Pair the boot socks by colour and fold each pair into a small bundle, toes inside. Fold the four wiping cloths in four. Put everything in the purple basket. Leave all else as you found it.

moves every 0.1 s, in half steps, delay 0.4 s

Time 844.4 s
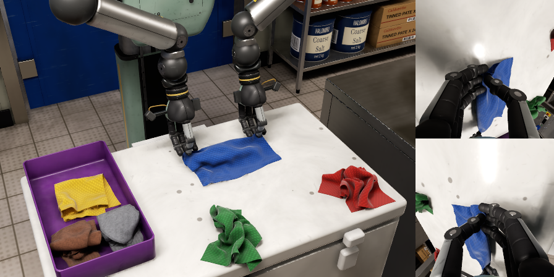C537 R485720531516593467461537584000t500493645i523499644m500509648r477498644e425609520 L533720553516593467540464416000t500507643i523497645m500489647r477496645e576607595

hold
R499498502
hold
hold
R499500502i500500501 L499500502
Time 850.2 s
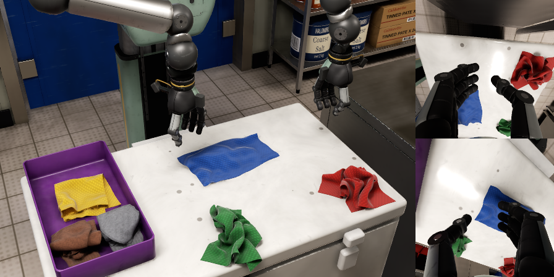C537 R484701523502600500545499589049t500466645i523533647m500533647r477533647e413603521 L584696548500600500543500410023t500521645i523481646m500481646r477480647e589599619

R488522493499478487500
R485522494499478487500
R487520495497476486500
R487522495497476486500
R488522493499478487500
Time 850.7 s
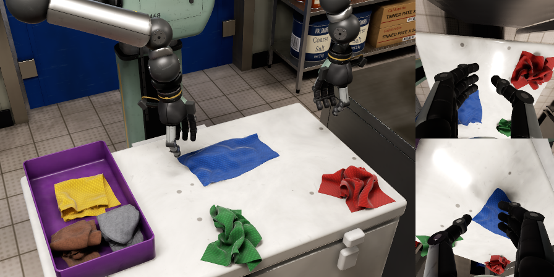C537 R481708520516599501523496597049t500466645i523533647m500533647r477533647e400609520 L583696548500600500543500410023t500521645i523481646m500481646r477480647e589599619

R486522492499478487500
R488520493499478487500
R488520493499478487500
R488522493499478485500
R490520494499480487500e474514505
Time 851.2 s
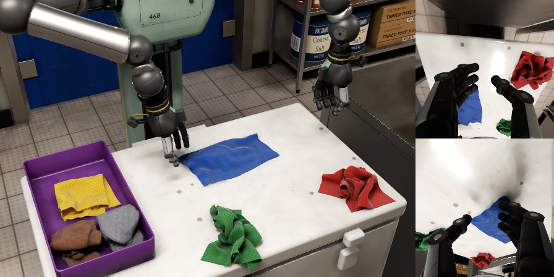C537 R478714518527596503503496600049t500466645i523533647m500533647r477533647e391614520 L583696548500600500543500410023t500521645i523481646m500481646r477480647e589599619

R491512495498486493500e489508502
Re498504499
hold
hold
hold
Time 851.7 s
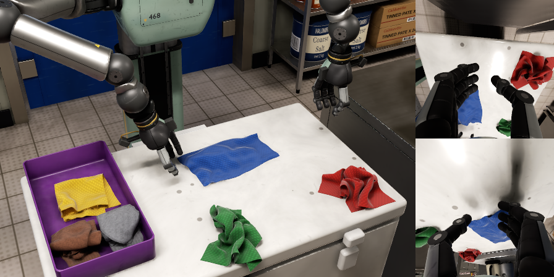C537 R475719516537593509482498598049t500466645i523533647m500533647r477533647e381621522 L583696548500600500543500410023t500521645i523481646m500481646r477480647e589599619

hold
R500498504
hold
R500498504
hold
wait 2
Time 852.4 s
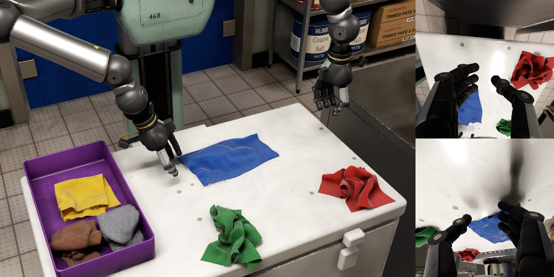C537 R475719516537593509482498598049t500466645i523533647m500533647r477533647e381621522 L583696548500600500543500410023t500521645i523481646m500481646r477480647e589599619

R510488506500512504500
R523476513503524510500
R530472516504528512500
R528476515504528512500
R528480515504528512500
R528482517504528512500
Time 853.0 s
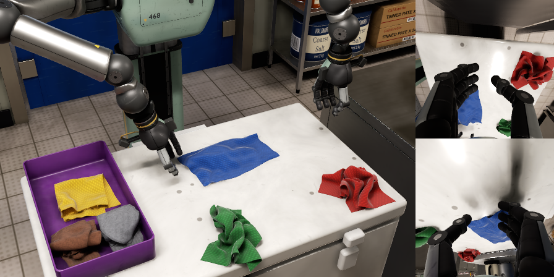C537 R476719517536593508485497599049t500466645i523533647m500533647r477533647e383620521 L583696548500600500543500410023t500521645i523481646m500481646r477480647e589599619

R528486517504528512500e562478494
R530490516504528512500
R530496516502528511500
R530498518503528510500
R530498518503528510500
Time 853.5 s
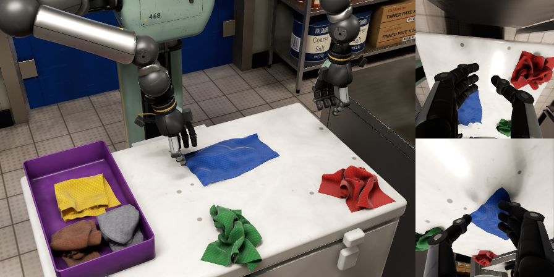C537 R484713521526596503512493599049t500466645i523533647m500533647r477533647e396615519 L583696548500600500543500410023t500521645i523481646m500481646r477480647e589599619

R531500519503530510500
R531502519502530507500
R533502519502530507500
R531502519503528510500
R531502519503528510500
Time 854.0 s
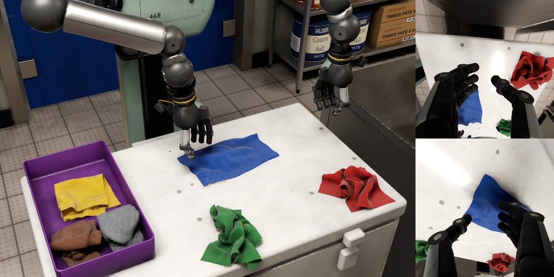C537 R492712525517599500539493592049t500466645i523533647m500533647r477533647e412612518 L583696548500600500543500410023t500521645i523481646m500481646r477480647e589599619

R530502516502530507500
R530504516502530507500
R527506515503528508500e553502514
R525506514502528507500e551508513
R525512514500522506500e543516510
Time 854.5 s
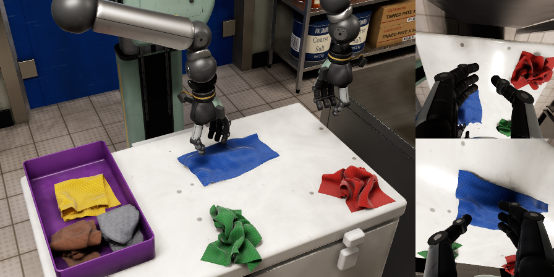C537 R502713530508600499565495576049t500466645i523533647m500533647r477533647e430614520 L583696548500600500543500410023t500521645i523481646m500481646r477480647e589599619

R523520513500518504500e539520509
R515524510501514503500
R510524506500510500500
R503522503500506500500
R497518501
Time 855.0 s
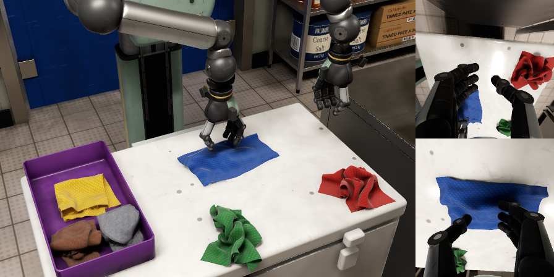C537 R510716533501600500582499558049t500466645i523533647m500533647r477533647e442616523 L583696548500600500543500410023t500521645i523481646m500481646r477480647e589599619

R497516501
R497512501
R497506501
hold
hold
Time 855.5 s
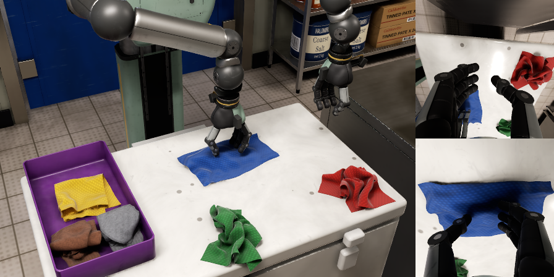C537 R512722534500600500586500552049t500466645i523533647m500533647r477533647e445621523 L583696548500600500543500410023t500521645i523481646m500481646r477480647e589599619

hold
hold
hold
R496498499
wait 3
R497500501
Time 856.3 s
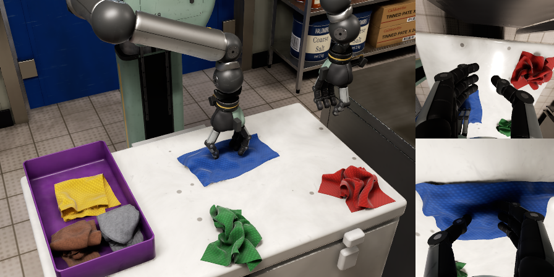C537 R512723534500600500585500552049t500466645i523533647m500533647r477533647e445621523 L584696548500600500543500410023t500521645i523481646m500481646r477480647e589599619

R497502501
R497504501
R497504501
R497504503
R497504503
R497504501
R497504501
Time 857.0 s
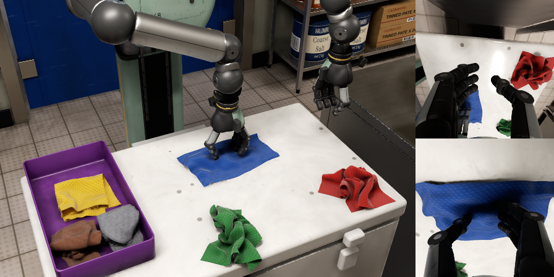C537 R512724534500600500585500552049t500466645i523533647m500533647r477533647e445622523 L583696548500600500543500410023t500521645i523481646m500481646r477480647e589599619

R497504501
R497502501
R497502501t500502500i500499500m500499500r500499500
R497504501t500506499i500497500m500497500r500497500
R497504501t500510498i500495499m500495499r500495499
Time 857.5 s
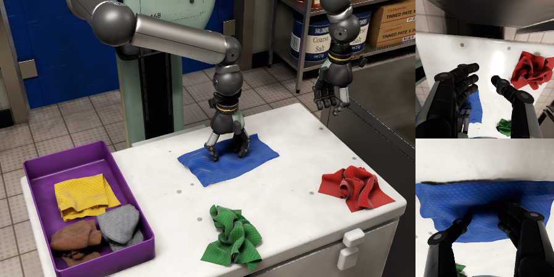C537 R512726534500600500585500552049t500466645i523533647m500533647r477533647e446623523 L583696548500600500543500410023t500521645i523481646m500481646r477480647e589599619

R497504501t500510498i500495499m500495499r500494499
R497504501t500506499
hold
Rt500500501i500498500
Rt500499501m500499501
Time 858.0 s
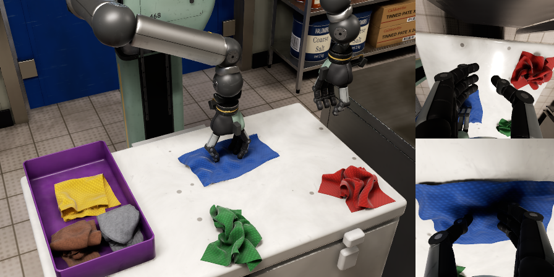C537 R512726534500600500585500552043t500470644i523530646m500530646r477531647e446623523 L583696548500600500543500410023t500521645i523481646m500481646r477480647e589599619

R496504500i500499501
Rt500497501i500501501m500501501r500501501
Rm500500501r500500501
R496502500t500497501
Rt500498501r500501500
Rt500503500i500498500m500498500r500499500
Rt500507499i500495499m500496499r500496499
Rt500510498i500494499m500494498r500495499
Rt500509498i500494499m500494499r500495499
Rt500508498i500495499m500495499r500495499
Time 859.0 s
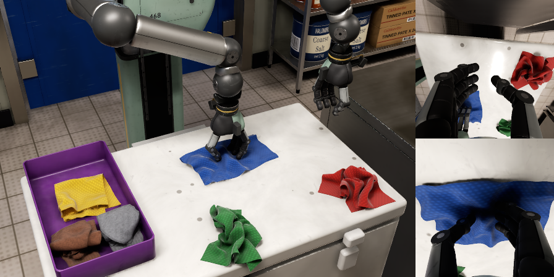C537 R512726534501600500585499552035t500474644i523527647m500527647r477527646e446623523 L583696548500600500543500410023t500521645i523481646m500481646r477480647e589599619

R497502501m500496500r500496500
Rt500504499i500496500m500496500r500496500
R497502501t500502500
Rt500499501i500499500m500499500
R496504500t500498502i500500501r500500501
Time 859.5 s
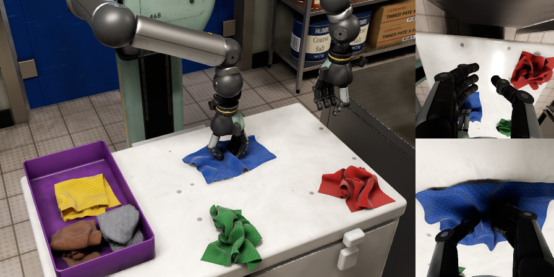C537 R512727534500600500585500552019t500484642i523520645m500520645r477521645e446624523 L583696548500600500543500410023t500521645i523481646m500481646r477480647e589599619

Rt500497502i500501501m500501501
Rt500497502r500501501
R496504500
Rt500497502
R496504500t500496502r500501501
Ri500500501m500499501r500499501
Rt500500501i500499500m500499500r500500501
R496502500t500504499i500497499m500497499r500498499
Rt500505499i500497499m500497499r500498499
R496504500t500507498i500496499m500496499r500496499
Rt500506498i500496499m500496499
Rt500505498
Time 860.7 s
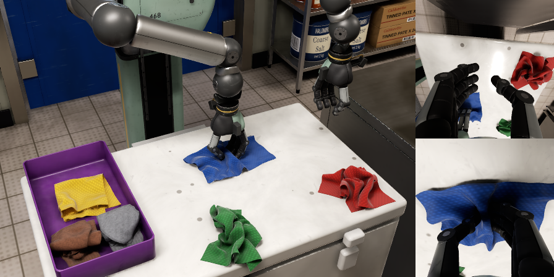C537 R512726534501600500585500552014t500485644i523517646m500517646r477518646e446623523 L583696548500600500543500410023t500521645i523481646m500481646r477480647e589599619

Rt500503499r500498500
R497502501t500500501i500499500m500499500
R497504501t500498502i500500501m500500501r500500501
Rt500497502i500501501r500501501
R496504500
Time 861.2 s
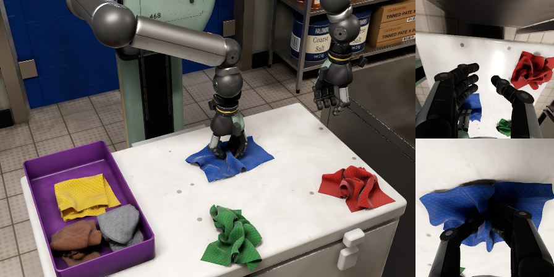C537 R512727534501600500585500552005t500491642i523513645m500514645r477515645e446624523 L583696548500600500543500410023t500521645i523481646m500481646r477480647e589599619

R496504500t500501500i500499500m500499500r500499500
Rt500502500i500498500m500498500r500498500
Rt500505498i500497499m500497499r500497499
Rt500505498i500497499m500496499
R496502500t500505498i500497499r500497499
hold
R497504501r500498500
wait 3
R496502500
hold
R497504501m500496499
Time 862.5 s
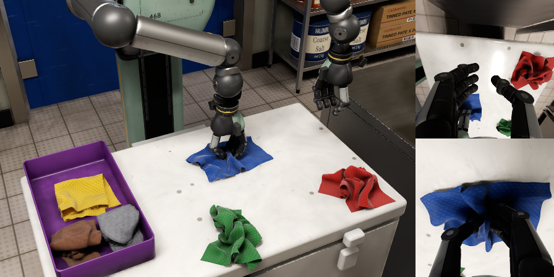C537 R512727534501600500585499552003t500492642i523510645m500513645r477512645e446624523 L584696548500600500543500410023t500521645i523481646m500481646r477480647e589599619

Rr500498500
hold
Rt500505498
Ri500498500
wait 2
R497496501
R496492500
R496486500i500498499
R497480501
R497476501
R497474501m500495499
R497468501
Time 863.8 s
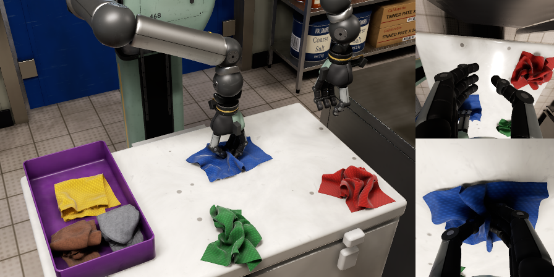C537 R512725534500600500585500552003t500492642i523509645m500513646r477511645e445623523 L584696548500600500543500410023t500521645i523481646m500481646r477480647e589599619

R498462499
R497458501
R497456501e500460511
R497450501e501446515
R497448501e499452515
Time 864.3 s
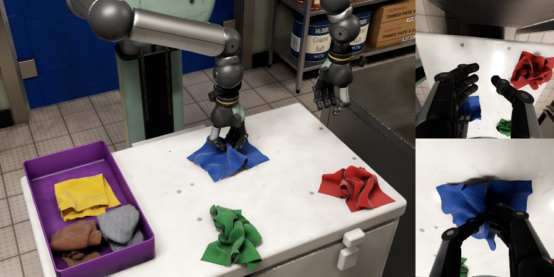C537 R512719534500600500585500552002t500492642i523509645m500513646r477511645e444620523 L584696548500600500543500410023t500521645i523481646m500481646r477480647e589599619

R497448501
R496450500500498500500
R496452500500494500500e497464514
R494454500500488500500e497452520
R487454495500480500500e489456517
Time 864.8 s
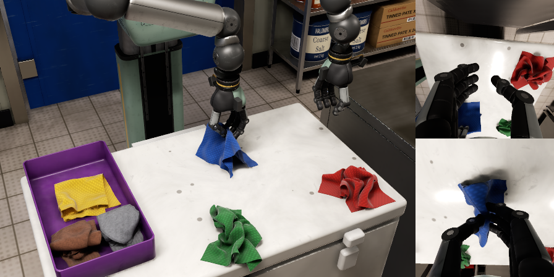C537 R512705534500600500585500552002t500492642i523509645m500512646r477511645e442607526 L584696548500600500543500410023t500521645i523481646m500481646r477480647e589599619

R479454492500474500500
R471454487500472500500
R465456484500472500500
R462460483500474500500
R460464482500474500500
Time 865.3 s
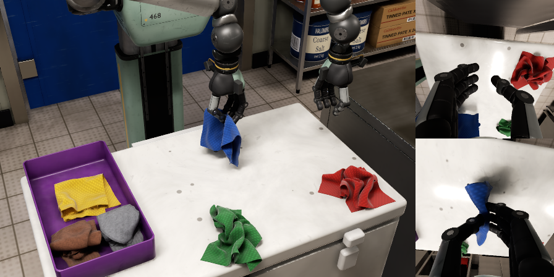C537 R510693533500600500579500562002t500492642i523509645m500512646r477511645e440598529 L584696548500600500543500410023t500521645i523481646m500481646r477480647e589599619

R457470479500472500500
R454472476500472500500
R450474468500472500500e457480505
R446474462500472500500e457480507
R441476458500472500500e455486506
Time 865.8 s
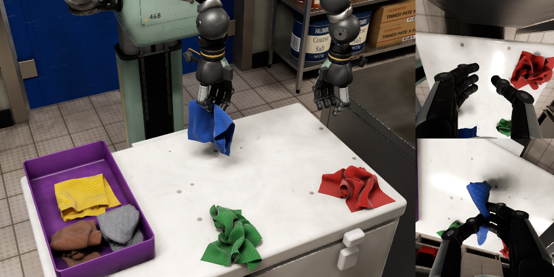C537 R501683529501600500560500580002t500492642i523509645m500512646r477511645e430590530 L583696548500600500543500410023t500521645i523481646m500481646r477480647e589599619

R438478455499472502500e453490505
R437480452499472502500e455492504
R438482450500472500500r500498500e455494504
R437488452500472500500e459496506
R437490452500472500500e461496506
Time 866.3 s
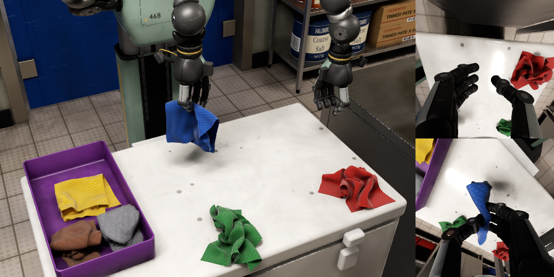C537 R487676519500600500537500593002t500492642i523509645m500512646r477511645e416585531 L583696548500600500543500410023t500521645i523481646m500481646r477480647e589599619

R438492455500474500500t500505498i500498500r500498499
R440496460500476500500
R439500459499476502500
R437500458499478502500
R435500458500478500500
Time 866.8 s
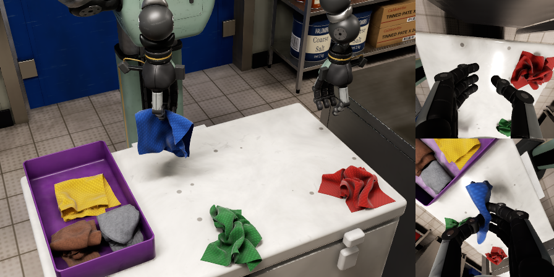C537 R469673504500600500510500600002t500493642i523509645m500513646r477510645e401583533 L583696548500600500543500410023t500521645i523481646m500481646r477480647e589599619

R434500460498478499500
R436500460498478499500
R438500461500478500500
R443500463500478500500
R445502466499478502500
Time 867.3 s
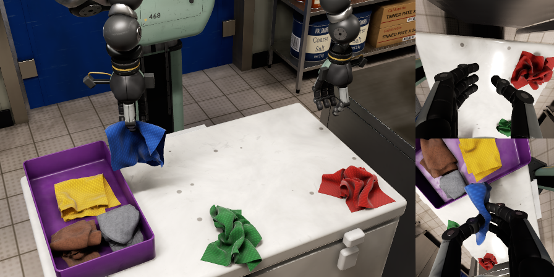C537 R452673492500600500488500599002t500493642i523508645m500513646r477510645e391585534 L583696548500600500543500410023t500521645i523481646m500481646r477480647e589599619

R451502472499478502500m500494498
R457502477498480499500
R466502483498484499500
R469506486500488500500
R475512488
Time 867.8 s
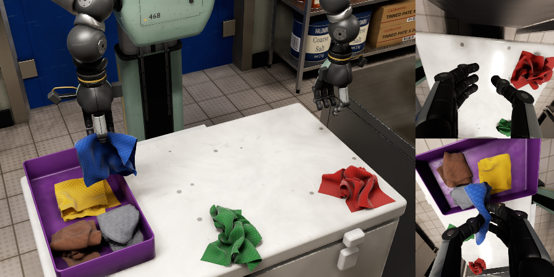C537 R438674483500600500470500595002t500493642i523508645m500513646r477510645e386586535 L583696548500600500543500410023t500521645i523481646m500481646r477480647e589599619

R476520489499498502500e491526486
R478528489497498501500e489530485
R479532492500496500500
R484534496
R491532496498498499500
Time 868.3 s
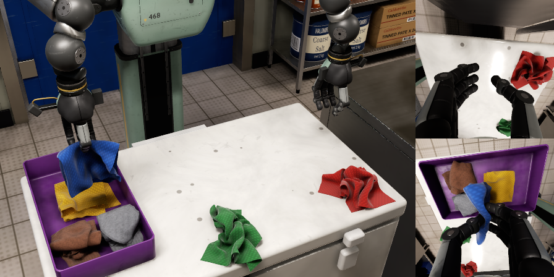C537 R429677477500600500459500591002t500493642i523508645m500513646r477510645e382590534 L583696548500600500543500410023t500521645i523481646m500481646r477480647e589599619

R496520500e498520489
hold
hold
hold
hold
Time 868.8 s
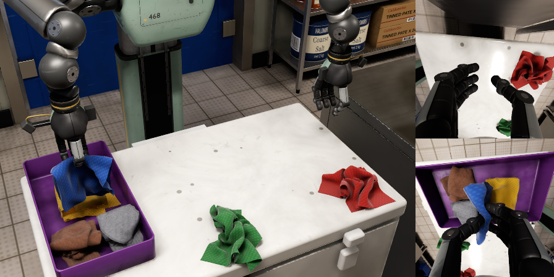C537 R425685475500600500457500590002t500493642i523508645m500513646r477510645e380594533 L583696548500600500543500410023t500521645i523481646m500481646r477480647e589599619

hold
R500498504
R502498505
hold
hold
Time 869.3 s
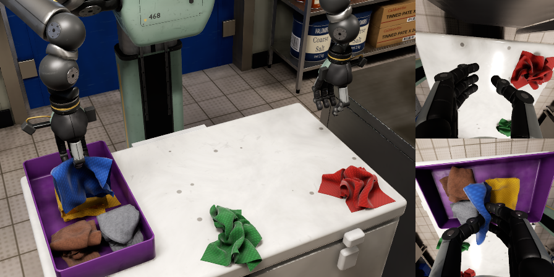C537 R425685476500600500457500590002t500493642i523508645m500513646r477510645e379596532 L583696548500600500543500410023t500521645i523481646m500481646r477480647e589599619

hold
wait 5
R499514504498500499500
R500530506497500497500e486526492
R496534509495500496500e475536493
R496532511493500497500e474534496
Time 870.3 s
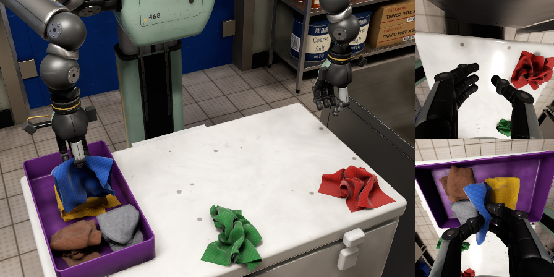C537 R426685476500600500457500590002t500493642i523508645m500513646r477510645e379596532 L583696548500600500543500410023t500521645i523481646m500481646r477480647e589599619

R495530513493500497500e475532499
R495528513493500495500e472536500
R494526517491500495500e470530506
R491526522491500496500e463528512
R490524526489500496500e460532515
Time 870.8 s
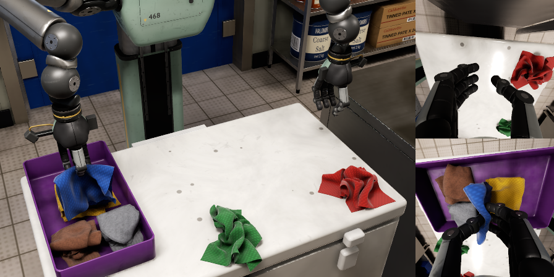C537 R425694478503600495457506590002t500493642i523508645m500513646r477510645e372604532 L583696548500600500543500410023t500521645i523481646m500481646r477480647e589599619

R487522529490500494500e457544516
R487520529491500495500
R487522529491500496500
R489522528491500496500
R489524528491500495500e466540521
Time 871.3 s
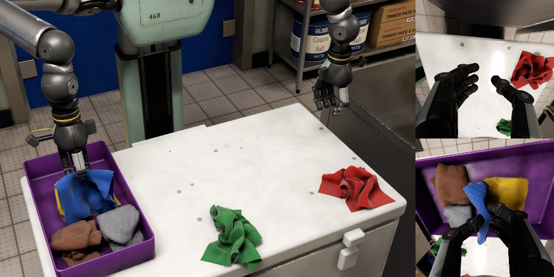C537 R423701482506599487458515589002t500493642i523508645m500513646r477510645e363611535 L583696548500600500543500410023t500521645i523481646m500481646r477480647e589599619

R487524527493500495500e469544520
R487522527493500497500e473540520
R489522528491498496500
R490520526491500496500
R488518525493500497500
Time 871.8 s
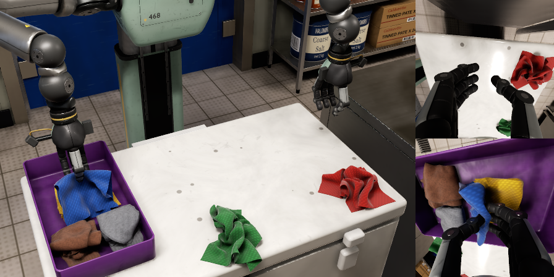C537 R420707489511597479459524588002t500493642i523508645m500513646r477510645e352621541 L583696548500600500543500410023t500521645i523481646m500481646r477480647e589599618

R491516524494500498500
R491516524495500496500
R491514524
R491512524496500499500
R493510519494500498500
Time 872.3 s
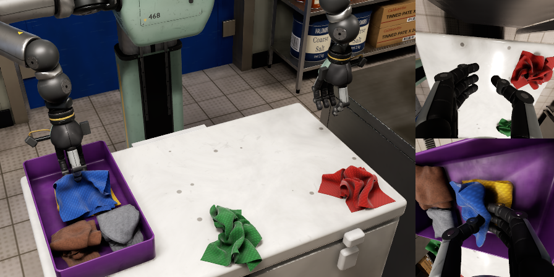C537 R416714496514595472459531586002t500493642i523508645m500513646r477510645e343631549 L583696548500600500543500410023t500521645i523481646m500481646r477480647e589599618

R495506513
hold
hold
hold
hold
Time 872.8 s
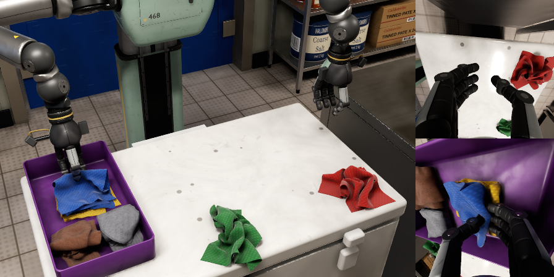C537 R414717500516594468460535585002t500493642i523508645m500513646r477510645e339635555 L583696548500600500543500410023t500521645i523481646m500481646r477480647e589599618

hold
R499500504499500502500t500499500i500503500m500498499r500502500
Rt500490502i500510501m500505500r500509501
R500500504t500484502i500514501m500510500r500512501
Rt500483502i500512501m500511500r500511501
R499498504502500501500t500495502i500502501m500501501r500500501
